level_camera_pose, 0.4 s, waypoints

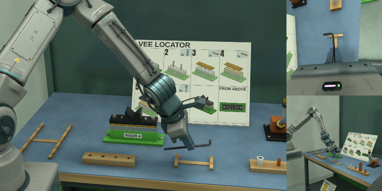R 130 642 1121, 41 88 23, -5 27 -96, 5. Base. Camera 716, 0 40 92, 100 1 0
R533660530541588523495527404005 B500500500

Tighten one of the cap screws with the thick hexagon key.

R528651534564576490514476404000
